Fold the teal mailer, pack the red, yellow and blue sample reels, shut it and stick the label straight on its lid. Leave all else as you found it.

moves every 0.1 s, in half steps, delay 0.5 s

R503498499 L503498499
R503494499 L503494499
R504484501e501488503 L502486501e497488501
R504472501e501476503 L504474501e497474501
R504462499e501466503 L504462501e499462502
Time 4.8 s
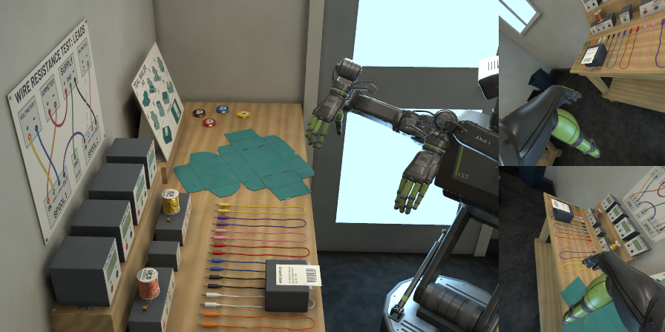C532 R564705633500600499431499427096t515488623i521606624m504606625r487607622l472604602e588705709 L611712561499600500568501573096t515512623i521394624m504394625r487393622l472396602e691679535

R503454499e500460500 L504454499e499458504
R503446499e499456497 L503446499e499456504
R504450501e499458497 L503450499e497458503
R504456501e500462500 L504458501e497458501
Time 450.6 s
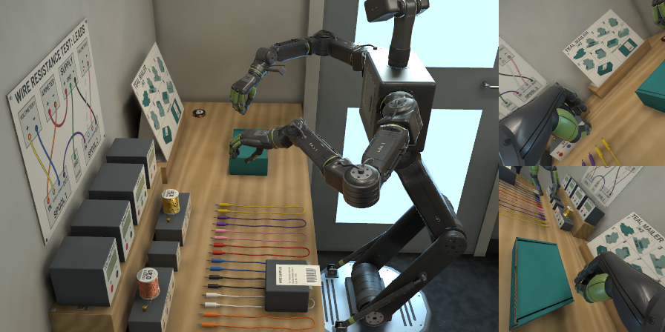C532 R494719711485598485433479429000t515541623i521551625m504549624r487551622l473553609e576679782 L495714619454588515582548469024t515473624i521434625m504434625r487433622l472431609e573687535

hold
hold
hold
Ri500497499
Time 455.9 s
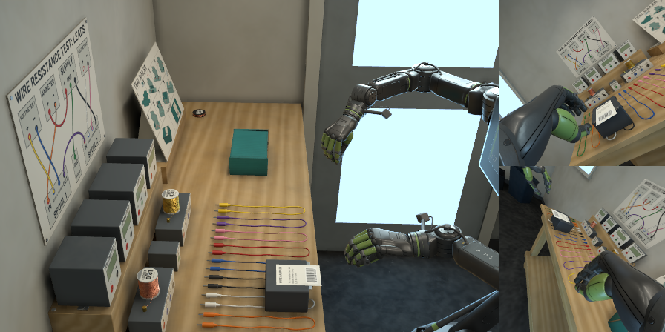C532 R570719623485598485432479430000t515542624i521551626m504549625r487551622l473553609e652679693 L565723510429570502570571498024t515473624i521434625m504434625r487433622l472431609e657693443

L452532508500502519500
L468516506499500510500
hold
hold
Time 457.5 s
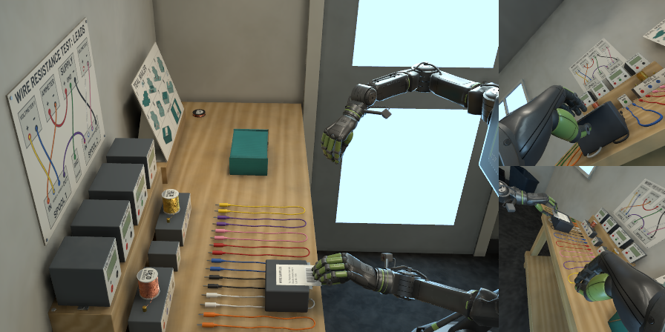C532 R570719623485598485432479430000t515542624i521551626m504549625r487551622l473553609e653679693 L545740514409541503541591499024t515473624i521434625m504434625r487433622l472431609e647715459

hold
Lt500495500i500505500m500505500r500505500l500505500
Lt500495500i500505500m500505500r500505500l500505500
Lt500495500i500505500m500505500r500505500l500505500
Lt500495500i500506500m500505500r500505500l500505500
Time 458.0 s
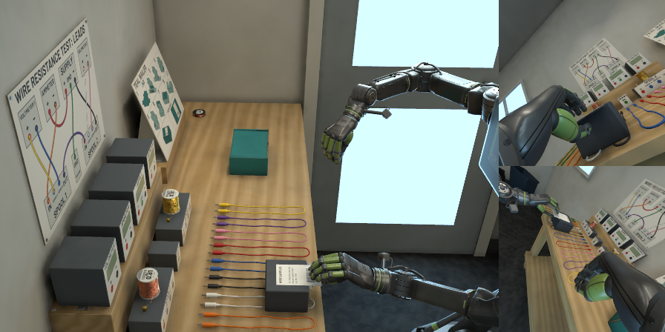C532 R570719623485598485432479430000t515542624i521551626m504549625r487551622l473553609e653679694 L544740514409541503541591499023t515472624i521434625m504434625r487433622l472431609e646715460

Rt501503499 Lt500495500i500506500m500505500r500505500l500505500
Lt500495500i500500499m500500499r500505500l500505500
Lt500495500m500499499r500505500l500505500
Lt500496498i499505498m500503499r500506500l500506500
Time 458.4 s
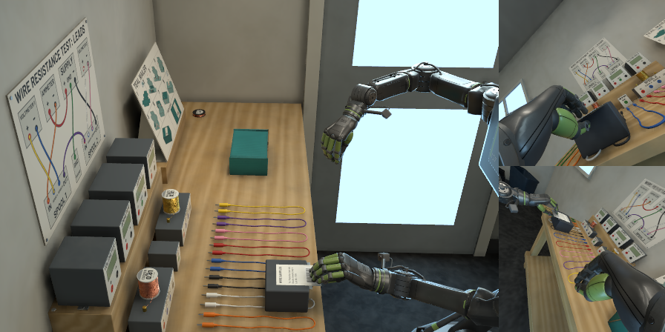C532 R570719623485598485432479430000t515542624i521551626m504549625r487551622l473553609e653679694 L544740514409541503541591499010t515466625i521441626m504441625r487440622l472438609e646715460

Lt501491496i499510498m500505499r501503499
Lt502485493i499512497m500506498r501505498
Lt502484494r501505498
L504502499r501504498
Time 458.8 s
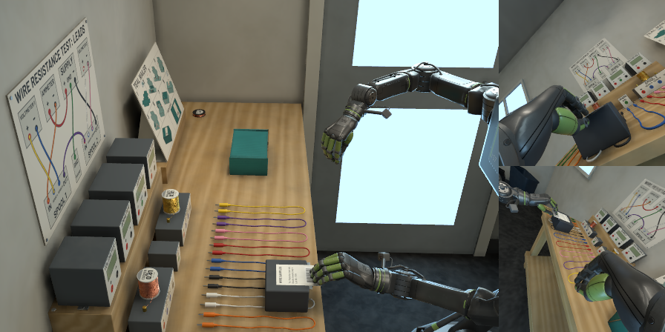C532 R570719623485598485432479430000t515542624i521551626m504549625r487551622l473553609e653679694 L544740514409540503540591499002t515460625i521443626m504443625r487446622l472444609e646715460

L509502499t502486494
L513502498r501505498
L519500500t501486494i499510496r500504498
Rt500502499 L527500501
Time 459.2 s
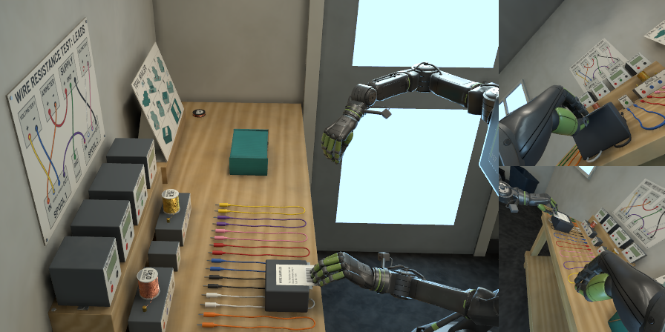C532 R570719623485598485432479430000t515542624i521551626m504549625r487551622l473553609e652679693 L543739514408540503540592499000t515458624i521446626m504445625r487447622l472449609e646715460

L545496499
L562492499e521488478
L573478498
L565460498
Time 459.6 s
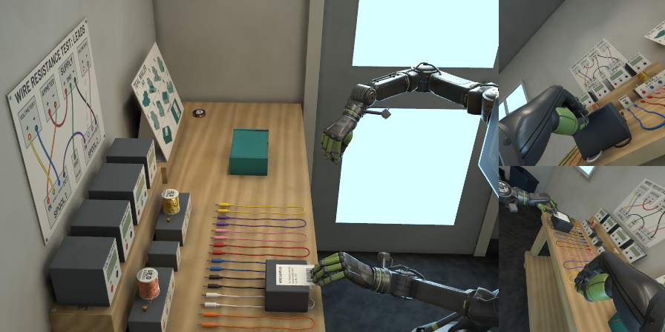C532 R569719623485598485432479430000t515542624i521551626m504549625r487551622l473553609e653679693 L544739514408540503540592499000t515458623i521446626m504445625r488447622l472450609e646715459

L544454503
L529450508
L522448510
L522446514
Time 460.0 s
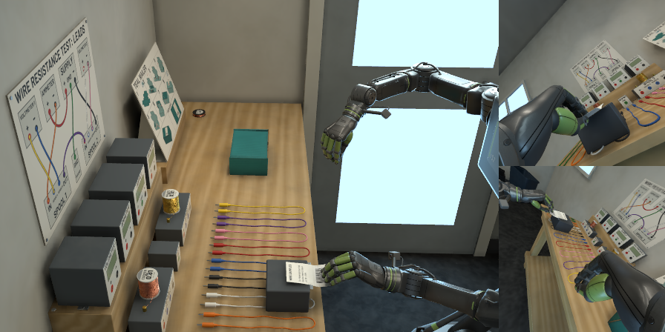C532 R570719623485598485432479430000t515541624i521551625m504549625r487551622l473553609e653679694 L553738514409541503540591499000t515456623i520446626m504446625r487450621l472450609e649714456

L516452527i500511496m501505498
Rt501504499 L507458539
L503460546e470506519
L503462550
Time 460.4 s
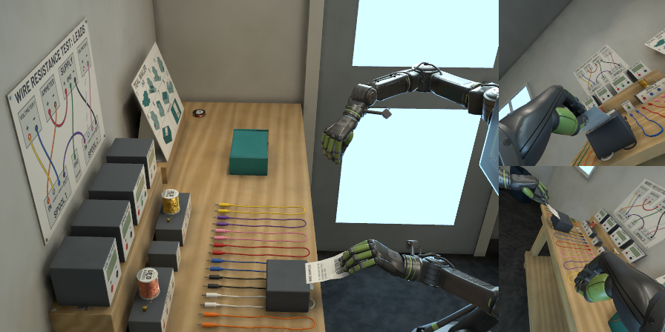C532 R570719623485598485432479430000t515541624i521551625m504549625r487551622l473553609e652679693 L562728515409541503541591499000t515456623i520446626m504446625r488451620l472450609e654709451

L507476568
Rt500503499 L511490587
L512496598e448544573
L514496598497502501500
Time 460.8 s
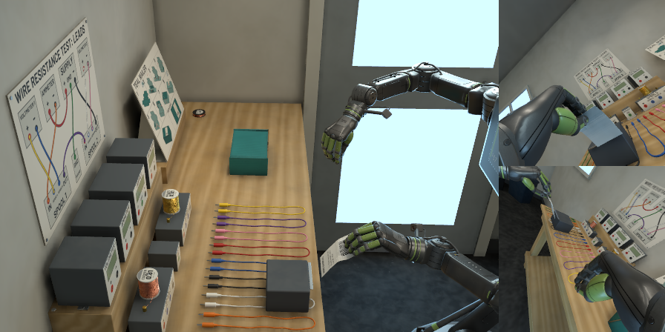C532 R570719623485598485432479430000t515541624i521551626m504549625r487551622l473553609e652679693 L564718521409541503541591499000t515456623i521446626m504446625r488451620l472450609e653708451

L512496596
L514498598e464536589
L514496596e465528592
L512496596e471524594
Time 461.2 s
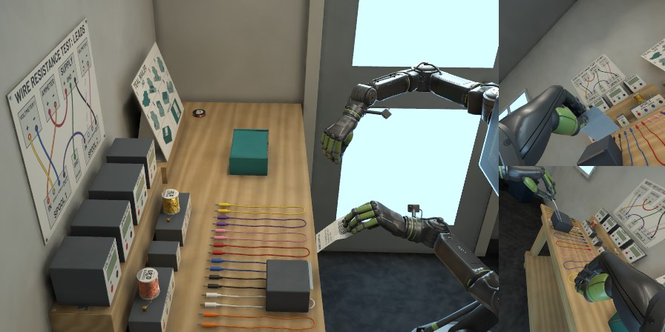C532 R570719623485598485432479430000t515542624i521551626m504549625r487551622l473553609e652679693 L566714537409541503541591499000t515457623i521446626m504446625r488451620l472450609e645714460

L512496596e476522596
L513496594502502501500e482516593
L513496594e486510593
L513496594t502488495e492504595
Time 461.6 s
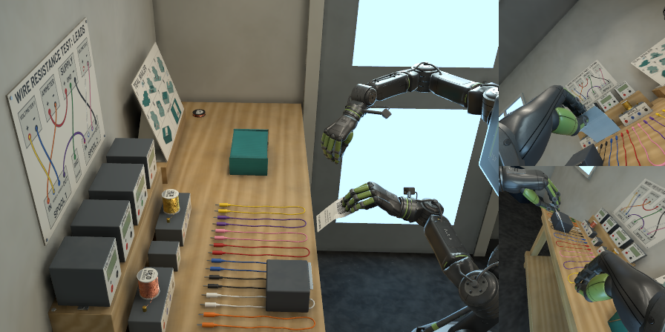C532 R570719623485598485432479430000t515542624i521551626m504549625r487551622l473553609e652679693 L568714559409541503541591498000t515457623i521447626m504446625r488451620l472450609e635723478

Rt501502499 L513496594e495500596
L513496588e500498589
L508496554500502500500
L505496517
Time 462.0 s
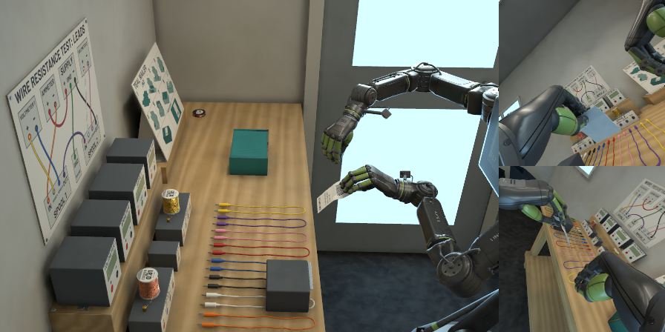C532 R570719623485598485432479430000t515542624i521551626m504549625r487551622l473553609e653679693 L570714581409541504541591499000t515457623i521447626m504446625r488451620l472450609e630728499

hold
hold
hold
hold
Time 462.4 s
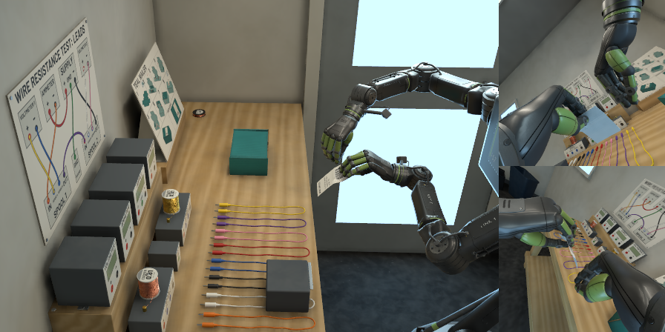C532 R570719623485598485432479430000t515541623i521551625m504549625r487551622l473553609e652679693 L572714601409541504541591498000t516457623i521447626m504446625r488451620l472450609e629728520

B501498500
B506493500
B512486500
B518479500
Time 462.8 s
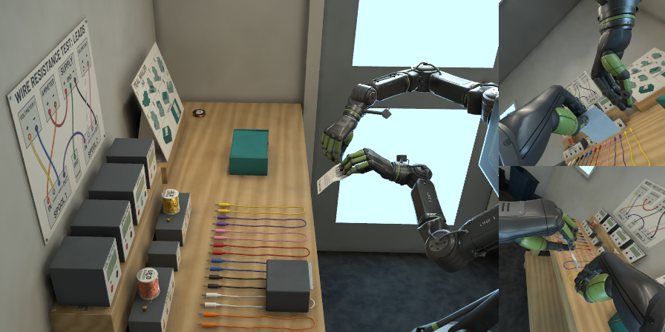C532 R570719623485598485432479430000t515541623i521551625m504549625r487551622l473553609e652679693 L572713601409541504541591498000t516457623i521447626m504446625r488451620l472450609e629728522

B523472500
B529466501
B533461501
Rt501504500 B537456500
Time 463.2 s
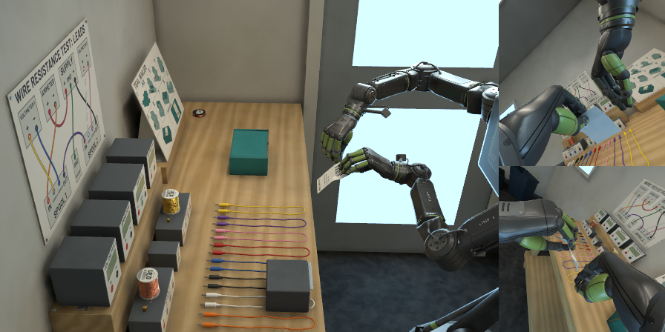C532 R569718624485598485432479430000t515541623i521551625m504549625r487551622l473553609e651679695 L571713603409541505540591498000t516457623i521447626m504446625r488451620l472450609e628728523

B540452500
B543449500
B544448501
Rt500502499 B545447501
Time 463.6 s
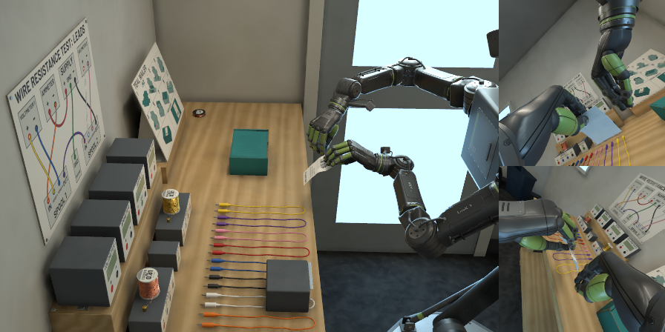C532 R558719638485598485432479430000t515541623i521551625m504549625r487551622l473553609e642679706 L560713616409541504541591498000t516457623i521447626m504446625r488451620l472450609e619728535

B544448500
B542450500
B540452500
B537456501
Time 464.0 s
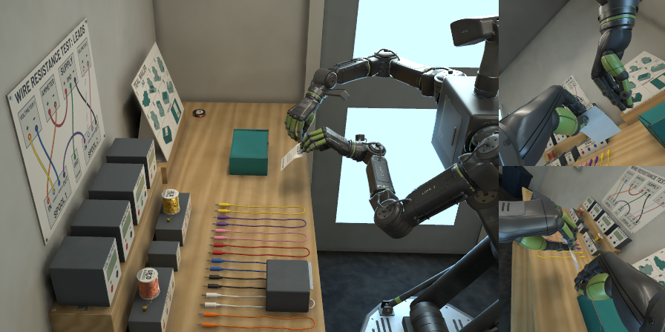C532 R543719657485598485432479430000t515542624i521551626m504549625r487551622l473553609e625679727 L545713635409541504541591498000t516457623i521447626m504446625r488451620l472450609e602728556

B533460501
B529465500
B524471500
B518479500
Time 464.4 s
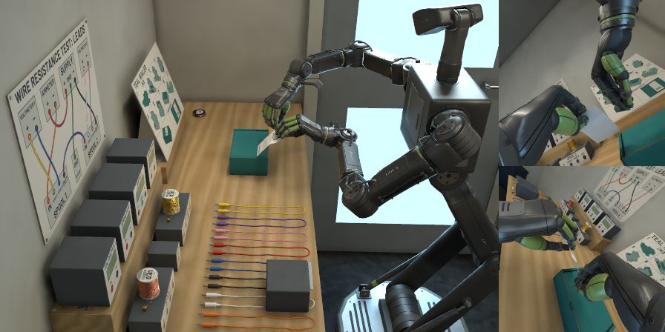C532 R522719683485598485432479429000t515541624i521551626m504549625r487551622l473553609e607679751 L524714661409541504541591498000t516457623i521447626m504446625r488451620l472450609e583728579

Rt501503499 B512486500
B506493500
hold
hold
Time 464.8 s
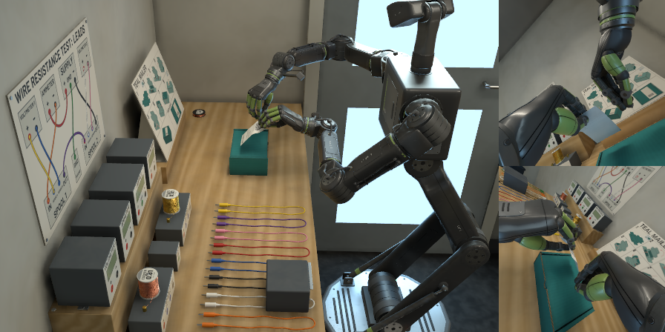C532 R508719700485598485432479429000t515541624i521551626m504549625r487551622l473553609e592679769 L511714678409541504541591498000t516457623i521447626m504446625r488451620l472450609e569728597

hold
hold
R497500503500498500500 L498502506
R487504512500492500500 L494514521500494500500t503488495m500506497e492486529
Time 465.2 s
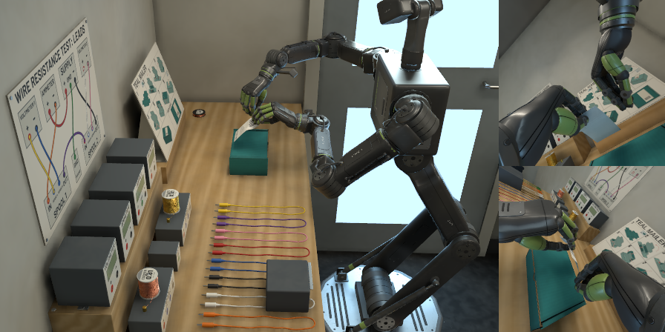C532 R504719705485598485432479429000t515542624i521551626m504549625r487551622l473553609e586679776 L507714683409541504541591498000t516457623i521447626m504446625r488451620l472450609e564728603

R475510523500486500500 L494526536500490500500e494482553
R468514529500484500500 L495532532e503492546
R470516530501484498500 L500536519500498500500
R468512529501482498500 L509534505
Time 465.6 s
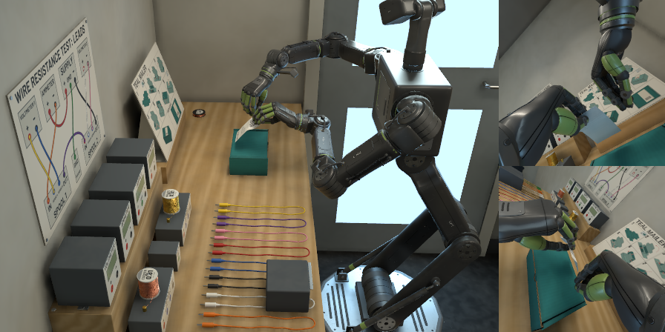C532 R504719705485598485433479429000t515542624i521551626m504549625r487551622l473553609e587679776 L507713683409541504541591499000t516457623i521447626m504446625r488451620l472450609e564728604

R472510526500484500500 L516530497
R485506514499490502500 L517526495499500502500
L518522498499500504500
R502498501502500501500 L518518498500500506500
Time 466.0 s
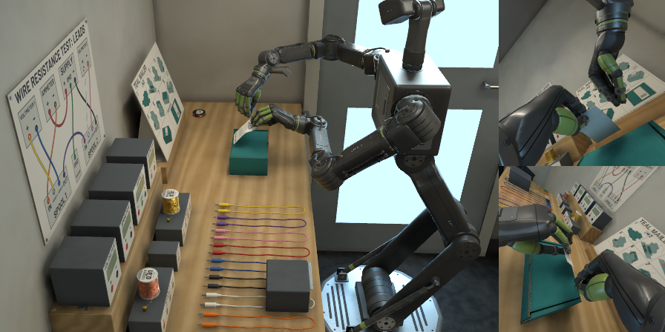C532 R498722711487598483440479423000t515542624i521551626m504549625r487550622l473553609e584681774 L505720690409541500541591500000t516457623i521447626m504447625r488451620l472450609e563726612

L513518498501500509500
L510518497500500511500
L508516496500500513500
hold
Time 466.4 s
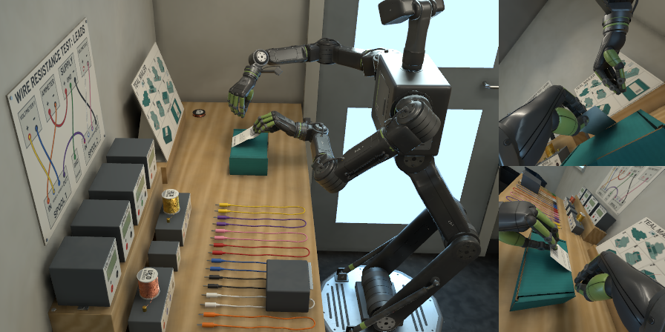C532 R493724715489598482448479417000t515542624i521551626m504549625r487550622l473553609e579684771 L508727690408540499540592500000t516457623i521447626m504447625r488451620l472450609e566728613

hold
hold
L503498499
Rt500502499
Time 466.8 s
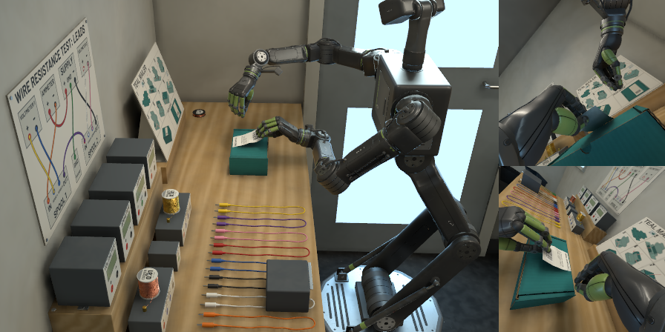C532 R493724716489598482448479417000t515542624i521551626m504549625r487550622l473553609e579684771 L510730690406534499534594500000t516457623i521447626m504447625r488451620l472450609e568730613

hold
L501498496
R502496494 L502498494
hold
hold
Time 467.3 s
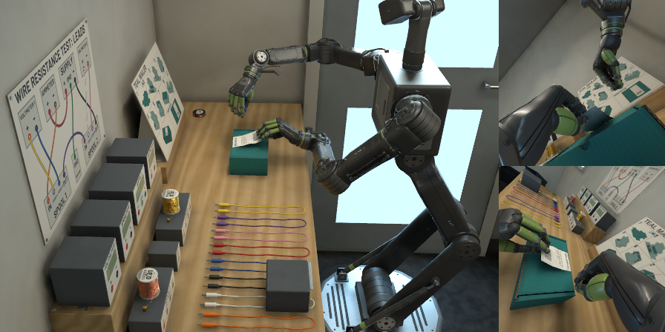C532 R493724715489598482448479417000t515542624i521551626m504549625r487550622l473553609e579684771 L510732690405531499531595500000t516457623i521447626m504447625r488451620l472450609e569731613

R503498499
hold
R501500485503498499500 L503496497
R496502463508492496500 L506496496500502500500
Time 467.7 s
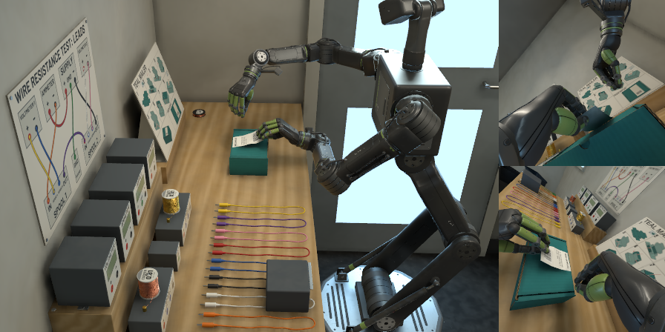C532 R493724715489598482447479417000t515541624i521551626m504549625r487550622l473553609e579684771 L510732690405531499531595500000t516457623i521447626m504447625r488451620l472450609e569731613

R492504444511488493500t501503499 L506498494502504501500
R491504437513488492500 L507498492502506501500
R494510440510492495500 L506498494
R498518446e475500476
R500526451
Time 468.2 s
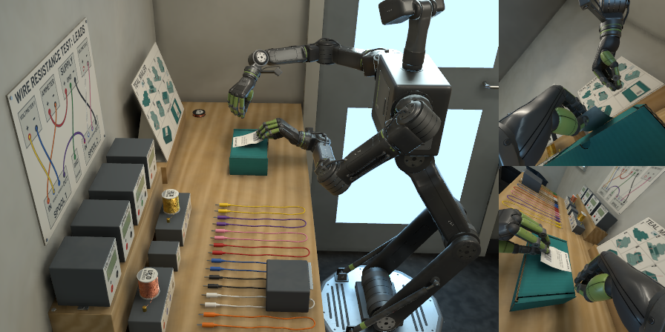C532 R493724713490598484448481416000t515541624i521551626m504549625r487550622l473553609e578684770 L511732690405531500531595500000t516457623i521447626m504447625r488451620l472450609e569731613

R502526452
R501520462
R501506479
R502500494
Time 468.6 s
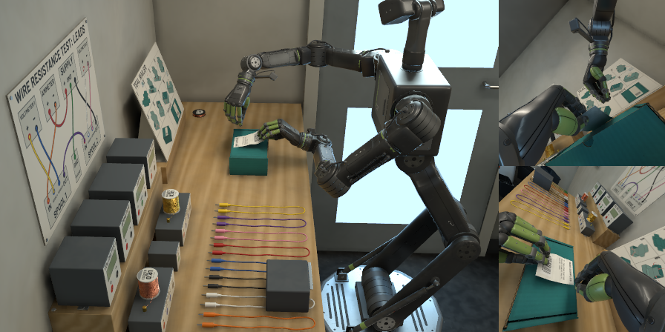C532 R491727701496599491454490412000t515541624i521551626m504549625r487550622l473553609e569683763 L511732689405531503531595499000t516457623i521447626m504447625r488451620l472450609e569731610

hold
hold
hold
R501500498
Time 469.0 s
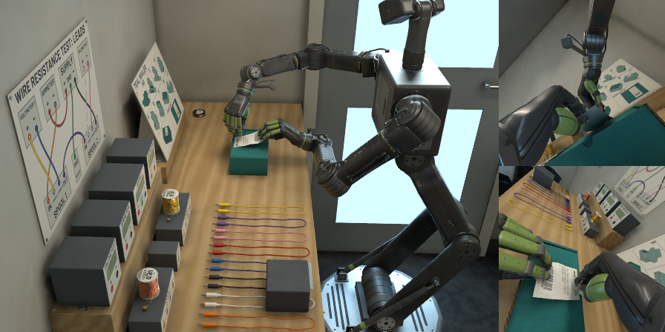C532 R491732693495599490454489412000t515541624i521551626m504549625r487550622l473553609e566685759 L512732689405531503531595499000t516457623i521447626m504447625r488451620l472450609e569731611

R501514496
R500526494
R502528494 Lt501488496m500504498
R501522496
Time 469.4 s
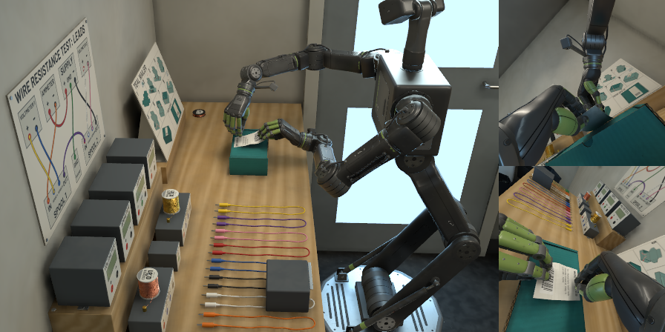C532 R491732693495599490454489412000t515541624i521551626m504549625r487550622l473553609e566685759 L512732689405531503531595499000t516457623i521447626m504447625r488451620l472450609e569731611

R503516499
Rt501513495i499492497m500497499
R503514497t503523490i498486494m501494497
Rt503527486i498483492m501493496
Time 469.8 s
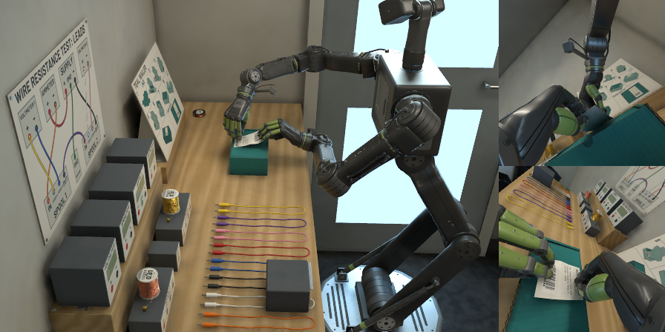C532 R491736692495599490454489412000t515541624i521551626m504549625r487550622l473553609e566687758 L512732689405531503531595499000t516457623i521447626m504447625r488451620l472450609e569731611

Rt504527487i499482492
hold
Ri499483492
R503514499t505525487
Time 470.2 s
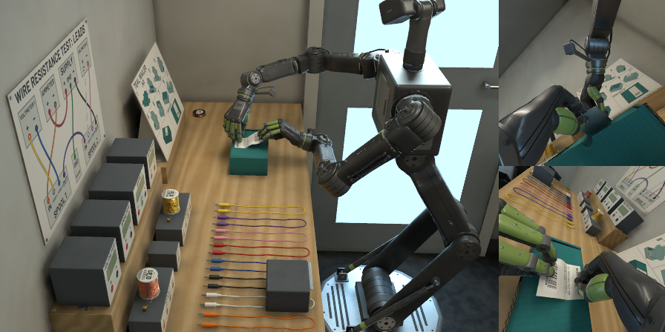C532 R491738692495599490454489412000t515543623i521551626m504549624r487550622l473553609e566688758 L512732689405531502531595499000t516457624i521447626m504446625r488451620l472450609e569731611

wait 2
L503496499t501490496i499508497m501504498
L503494499t500497499i500503499m500501499
Lt500501500i500499500m500499500r500499500l500499500
L503496497t500503500i500497500m499497500r500496500l500496500
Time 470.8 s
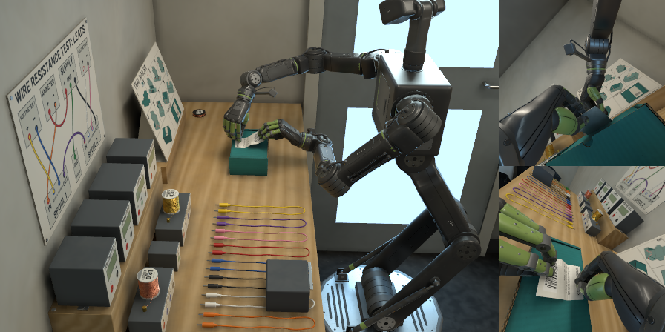C532 R490738692495599490454488412000t514545623i521551626m505548624r487550622l473553609e566688758 L512732689405531503531595499000t516457624i521447626m504446625r488451620l472450609e569731611

Lt500505500i500494500m500495500r500494500l500495500
L503498497t500514500i500487500m500488501r500485501l499484500
L505498498t500516500l500488500
L505498498t499515500r500490501
L508500496t499510499r500495500l501494500
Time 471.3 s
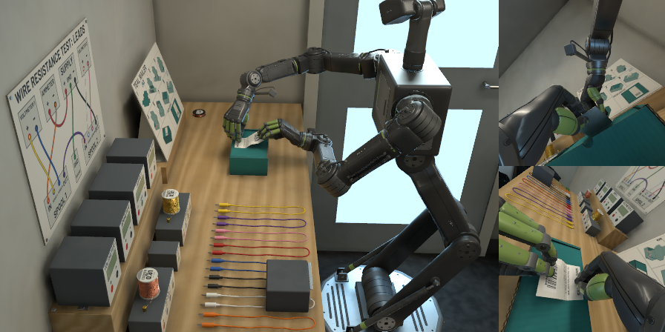C532 R490738692495599490454488412000t514545623i521551625m505548624r487550622l473553609e566688758 L511731689405531503531595499000t515459624i521447626m504446625r488451620l472449609e568731611

L511500498r500497500
L520498497t499501500
L529496497t498497500
L537496498t498495500e516514497
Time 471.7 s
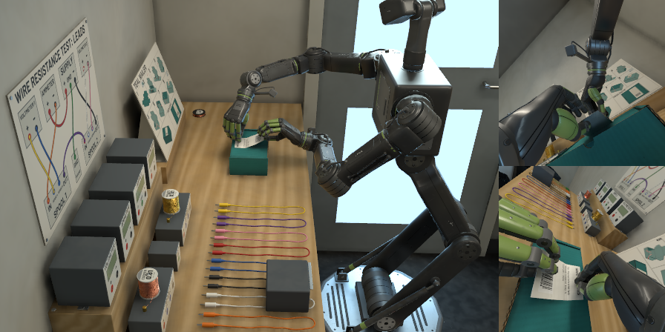C532 R490738692494599490454488412000t514545623i521551626m505548624r487550622l473553609e566688758 L512731689405531503531595499021t516471624i521435626m504435625r488438621l472436609e569731611

L540496502499502497500t498494499e524520498
R501514503503500499500 L546500502499504491500t498494499e532526494
R501514503 L551502501500504487500t499493499
L537502498500502489500
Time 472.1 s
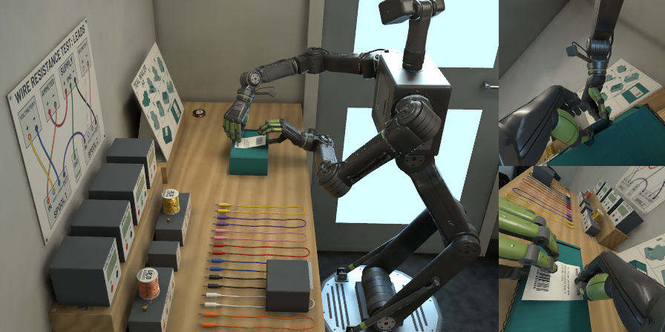C532 R490738692495599490454488412000t514546622i521551625m505548624r487550622l473553609e566688758 L513731689405531502531595499034t516482624i521433626m504433626r488432621l473430609e569732610

Lt501498501
hold
R504516501
hold
